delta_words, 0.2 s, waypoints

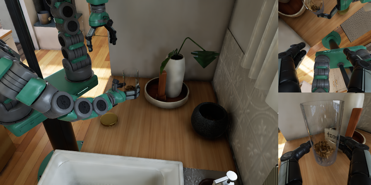R -37 586 787, 54 19 82, 84 -4 -54, 62, tips 0 -39 145, 12 40 146, -12 40 146. L -164 408 869, 0 100 0, -74 0 -67, 100, tips 0 59 145, 12 -58 147, -12 -58 147. Camera 1600, 0 62 79, 100 -1 0

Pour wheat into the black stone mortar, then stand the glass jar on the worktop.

R left 25 down 10 away 26 tipaway 3 ccw 3 tipleft 1 close 15t500537488i500470492m500469493 L right 0 tipaway 0 open 1t500500500i500500500m500500500
